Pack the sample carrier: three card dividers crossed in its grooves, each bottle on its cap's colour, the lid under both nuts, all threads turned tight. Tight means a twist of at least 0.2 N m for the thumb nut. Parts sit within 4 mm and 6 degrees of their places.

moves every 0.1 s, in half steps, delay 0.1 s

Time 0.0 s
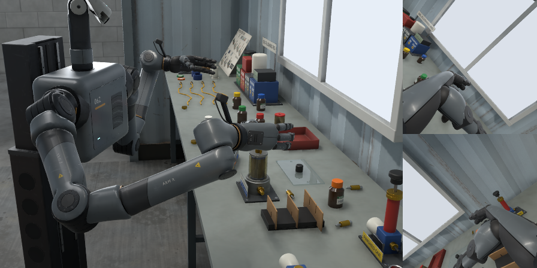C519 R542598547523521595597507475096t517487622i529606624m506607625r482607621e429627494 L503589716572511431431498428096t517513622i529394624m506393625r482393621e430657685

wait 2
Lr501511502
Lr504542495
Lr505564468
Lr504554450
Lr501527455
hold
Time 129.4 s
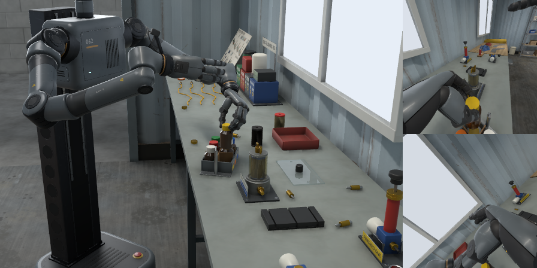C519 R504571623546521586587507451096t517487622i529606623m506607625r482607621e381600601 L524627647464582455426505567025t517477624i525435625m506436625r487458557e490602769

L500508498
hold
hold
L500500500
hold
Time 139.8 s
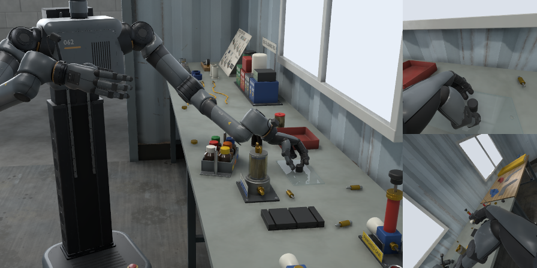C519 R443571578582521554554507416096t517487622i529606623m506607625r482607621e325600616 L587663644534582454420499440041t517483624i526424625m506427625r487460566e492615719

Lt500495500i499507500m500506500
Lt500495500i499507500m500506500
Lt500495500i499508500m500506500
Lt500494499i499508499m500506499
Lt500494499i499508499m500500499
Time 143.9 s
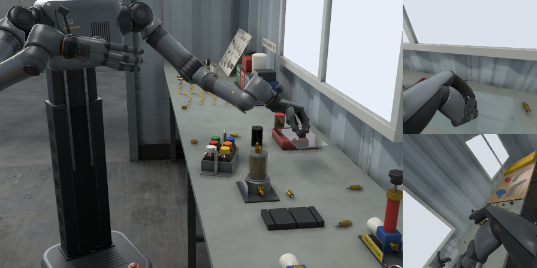C519 R453553582577521560560507420096t517487622i529606623m506607625r482607621e331583613 L592635658538582457425500434018t516473623i525439625m506439624r486457556e493596726

L502500506 B500500567
L500498502500498500500 B500500567
B500500562
R496500498 L496496498500500500500 B500500552
B500500539
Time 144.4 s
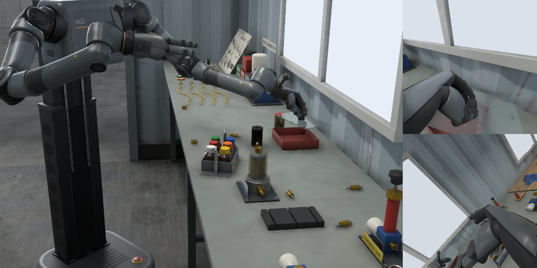C519 R485553604561521577577507437096t517487622i529606623m506607625r482607621e359583603 L601636712547582467444499417018t516473623i525439625m506439624r486457556e488596753

R496500498 L498498498 B500500522
L500496494
R494500495 L497496492
hold
hold
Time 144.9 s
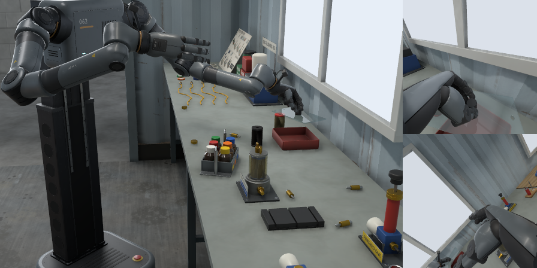C519 R491553609556521580581507441096t517487622i529606623m506607625r482607621e367583602 L601635723549582470448499414018t516473623i525439625m506439624r486457556e485596761

hold
hold
hold
hold
L481490488500504500500
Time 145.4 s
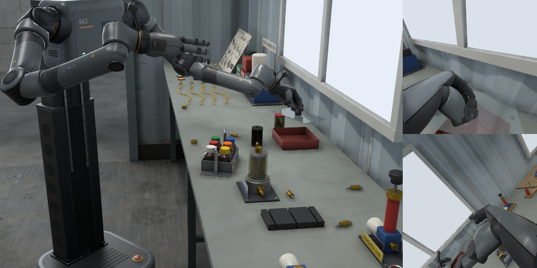C519 R491553609556521580581507441096t517487622i529606623m506607625r482607621e367583602 L601636723549582470448499414018t516473623i525439625m506439624r486457556e485596760

L462482473500510500500
L440484459500516500500
L425488446502518500500
L417492439502520500500e468520525
L412494433502522500500e468518525
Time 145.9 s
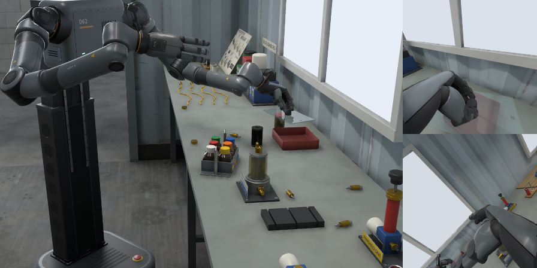C519 R491553610556521580581507441096t517487622i529606623m506607625r482607621e367583602 L587632713545582465438500421018t516473623i525439625m506439624r486457556e479600765

L410498433500524502500e467518519
R498500500 L410498431500524502500e469518513
L410498431502524500500e473516508
L408500431502524500500e474514504
L410502433500522502500e476514502
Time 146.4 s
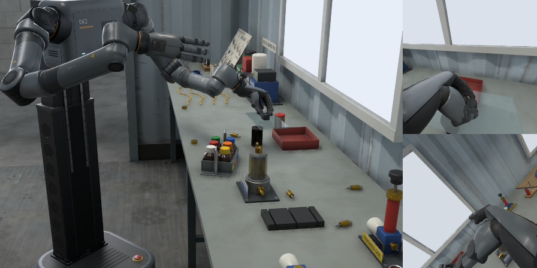C519 R491553609556521580581507441096t517487622i529606623m506607625r482607621e367583602 L562632694536583457423502437018t516473623i525439625m506439624r486457556e471605769

L410500433500522500500e480512498
L410500433502524500500e482512496
L410502433502524500500e483512491
L412502435500522500500e485512487
L414502437500522500500t505473491e487510485
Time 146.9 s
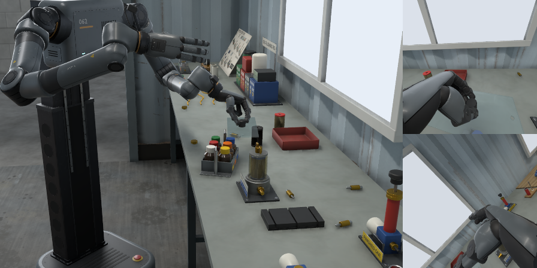C519 R491553609556521580581507441096t517487622i529606623m506607625r482607621e367583602 L537632675527583452411503455018t516473623i525439625m506439624r486457556e465609768

L425502444500520502500e489508485
L440500457500516502500e493506487
L461500471500510500500
L479500484500508500500
L489500493500504500500
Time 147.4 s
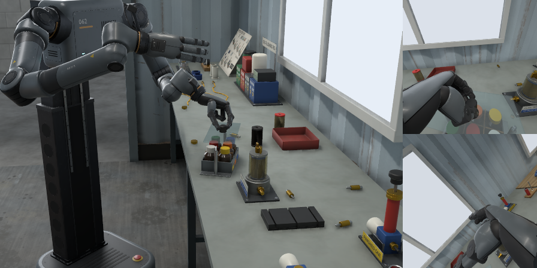C519 R491553609556521580581507441096t517487622i529606623m506607625r482607621e367583602 L521633662520584449405503468018t517474623i525439625m506440624r486457556e463611764

L494500499
L496500498
L496498498
L498498498
hold
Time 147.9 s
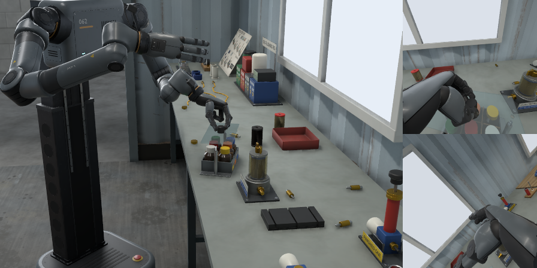C519 R491553609556521580581507441096t517487622i529606623m506607625r482607621e367583602 L519633661519584449405503469018t517474623i525439625m506440624r486457556e462611764

L500498500
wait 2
L500500500500504502500
L500504502500506502500
L500510502
L500514502
L500514500
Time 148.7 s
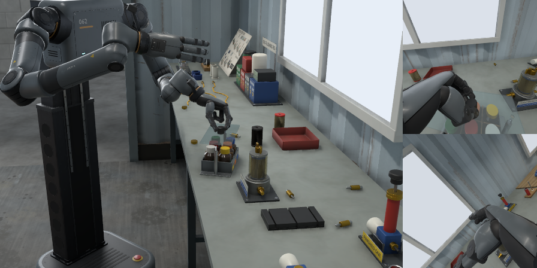C519 R491553609556521580581507441096t517487622i529606623m506607625r482607621e367583602 L519634661517584448404502471018t517474623i525439625m506440624r486457556e462611765

L500512500
L498510500
L498508502
L500504502
hold
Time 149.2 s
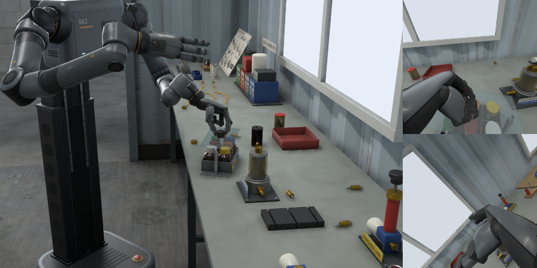C519 R491553609556521580581507441096t517487622i529606623m506607625r482607621e367583602 L519638661517584448404502471018t517474623i525439625m506440624r486457556e462611765

hold
hold
L500506500
L498512500
L498512500t503473491i499514495m500514493
L500510500
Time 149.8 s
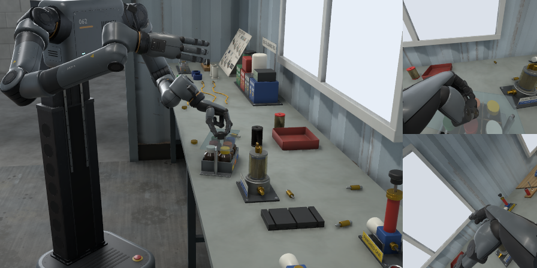C519 R491553609556521580581507441096t517487622i529606623m506607625r482607621e367583602 L519639661517584448404502471018t517474623i525439625m506440624r486457556e461611765

hold
hold
hold
Lt501486497i499507498m500507497
Lt499500500i500501500m500501500
L500498500t500501500i500499500m500499500
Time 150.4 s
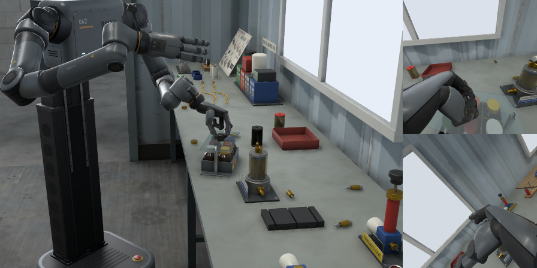C519 R491553609556521580581507441096t517487622i529606623m506607625r482607621e367583602 L519641661517584448404502471018t517474623i525439625m506440624r486457556e461612765

L500494500t500501500i500498500m500498500
L500476500t500501500i500498500m500498500e510496501
L497460506500500502500t500502500i500497500m500497500e512494505
L487464533508502503500t500507500i501490500m500489500r500502504
L473480564516502505500t500511500i501485500m500485500r500503506
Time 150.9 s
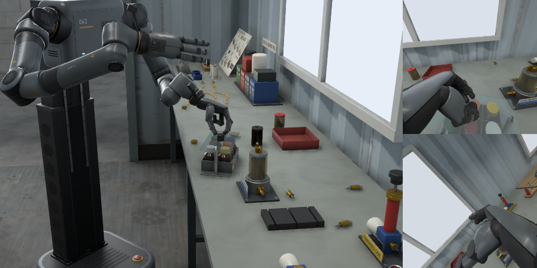C519 R491554609556521580581507441096t517487622i529606623m506607625r482607621e367583602 L519636662517584448404501471024t517477624i525436625m506437624r486457556e462611765

R500498502 L463498585523502506500t500515500i502482500m500482500r500502507
L460514594525504508500t500510500r500501506e481484566
L460524596527504508500t500505500r500500505e482478570
L462530593527504508500e478476568
L461534591527504508500m500499500e475474564
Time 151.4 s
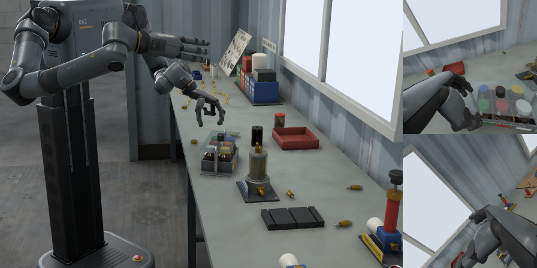C519 R491553609556521580581507441096t517487622i529606623m506607625r482607621e367583602 L509636684510593466403501475058t517491624i527417625m506417624r487460565e458607781

L459536590527504508500e475470562
R498500500 L459542588527504506500e475468558
L463548583525502506500e476470550
L470548569523502506500
L480544550518502504500
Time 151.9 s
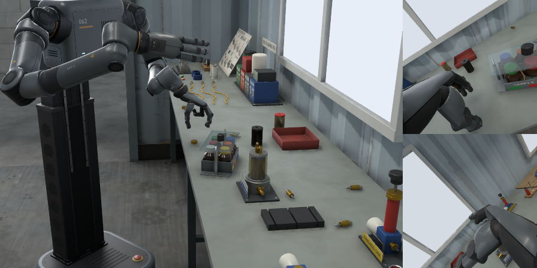C519 R491553609556521580581507441096t517487622i529606623m506607625r482607621e367583602 L498648709503599488402500478059t517491624i527416625m506416624r487459566e451599797

L488536527512502503500
L495526512508502501500
L498514504
L498506500
hold
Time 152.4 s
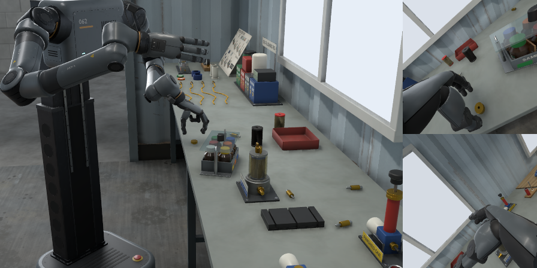C519 R491553609556521580581507441096t517487622i529606623m506607625r482607621e367583602 L495656717501600499402500480059t517491624i527416625m506416624r487459566e449598800

L500500500
hold
hold
L500508500500500502500t500495500i500504500m500505500
L502520502
L502528502i500504500m500505500
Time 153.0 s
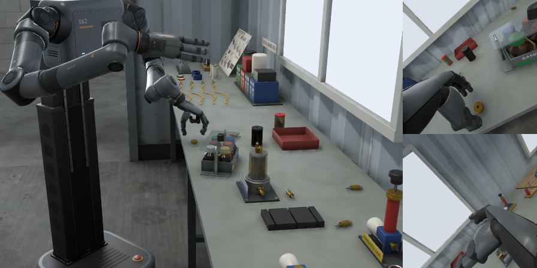C519 R491553609556521580581507441096t517487622i529606623m506607625r482607621e367583602 L495658717500600499402500480055t517489624i527418625m506418624r487459566e449598800

L500530500t500496500i500505500m500505500
L500528500t500496500i500505500m500505500e504504496
L500524502t500496500i499506500m500505500e506502496
L500518500t500496500i499506500m500505500
L498512500t500496500i499507500m500505500
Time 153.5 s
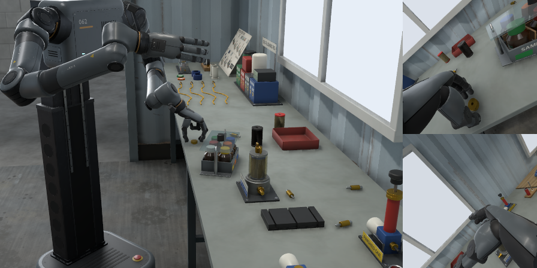C519 R491553609556521580581507441096t517487622i529606623m506607625r482607621e367583602 L495665717500600499402500480041t517483624i526425625m506426624r487459566e449599799

L498506500t500496500i499507500m500505500
Lt500495500i499507500m500505500
Lt500495500i499507499m500505500
Lt500495500i499507499m500505500
Lt500495500i499507500m500505500
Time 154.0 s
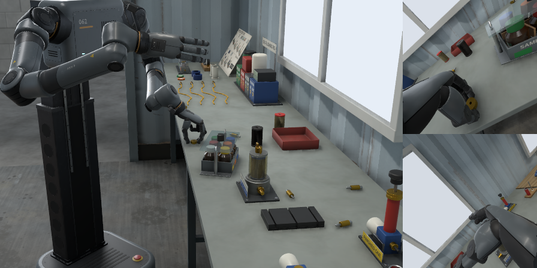C519 R491553609556521580581507441096t517487622i529606623m506607625r482607621e367583602 L495666717500600499402500480026t517477624i525436625m506433624r487459566e448599798

Lt500495500m500505500
Lt500499500i500499500m500505500
Lt501496499i500503499m500501500
Lt501488497i499507498m500503498r500500499
Lt501483495i499510497m500505497r500500497
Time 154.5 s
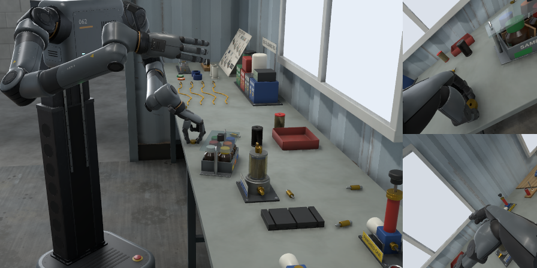C519 R491553609556521580581507441096t517487622i529606623m506607625r482607621e367583602 L495666717500600499402500480021t517475624i525439625m506437625r487459566e449599798

Lt501484496m500506497
Lt502484496i499509497m500507497r500500497
L500490500r500500497
L502470500t502484496i499510497
L503448490t502483496m500508497r500500497
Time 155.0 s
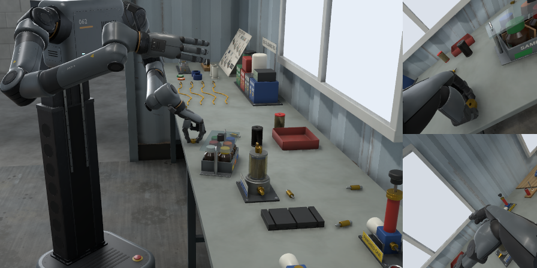C519 R491553609556521580581507441096t517487622i529606623m506607625r482607621e367583602 L495665717500600499402500480018t516474624i525440625m506437624r487459562e448599799

L507430469t502482495r500500497e519508482
L513424445t502480494i499511496m500509496e531522457
L518428424t503479494i499512496r500499497e539534433
L521438412e543540414
L522444406500502500500e546536402
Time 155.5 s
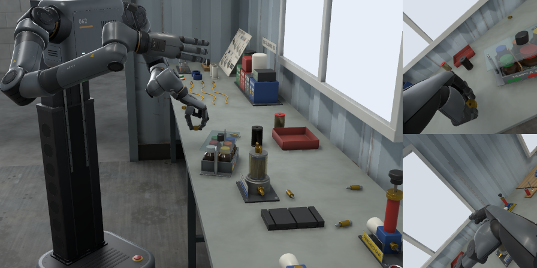C519 R491553609556521580581507441096t517487622i529606623m506607625r482607621e367583602 L498646704500600499402500480018t516473623i525440625m506438624r487459558e454603791

L522450402e546528396
L522456400500502500500r500499499e543518392
L524462400e539508392
L524466398e535500393
L524470398498502500500e531492395
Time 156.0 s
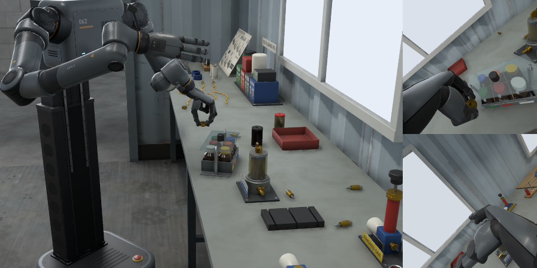C519 R491553609556521580581507441096t517487622i529606623m506607625r482607621e367583602 L505634677500600500402499481018t516473624i525440625m506438624r486458556e467609762

L525476396e528484397
L525482396e522476400
L525492394500502498500e516470402
L522504402e511470413
L518520422e503476436
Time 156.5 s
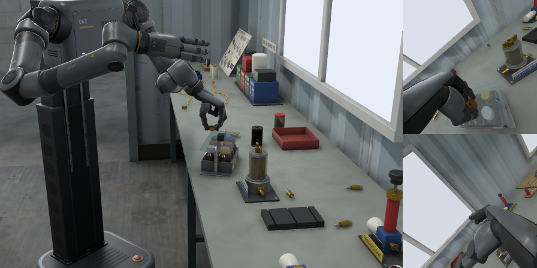C519 R491553609556521580581507441096t517487622i529606623m506607625r482607621e367583602 L512630648499600500402499483018t516473624i525440625m506438624r486457556e474604733

L514528447
R500498502 L508526475
L503518494
L502512502
L500508500
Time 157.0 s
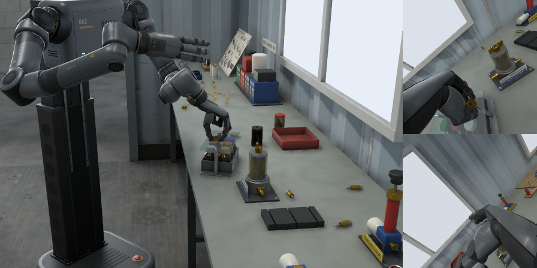C519 R491553609556521580581507441096t517487622i529606623m506607625r482607621e367583602 L514635638500600499402499483018t516473624i525440625m506438624r486457556e474600722

R500500500 L500506500
hold
L500502500
L500500500
hold
